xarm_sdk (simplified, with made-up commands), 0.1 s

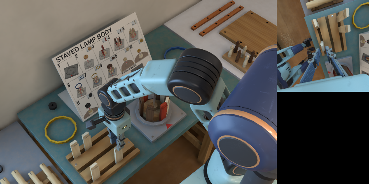R 366 182 955, 0 0 -100, 100 5 0, 24. Base. Camera -162 518 2028, 48 -39 -78, -62 -78 1
arm.set_servo_cartesian([366.2, 182.0, 955.5, 179.8, 0.3, 93.1])
arm.set_gripper_position(149)
base.move(0.0, 0.0, 0.0)

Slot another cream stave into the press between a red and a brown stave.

arm.set_servo_cartesian([366.4, 180.6, 950.5, 179.8, 0.1, 93.3])
base.move(0.0, 0.1, 0.0)
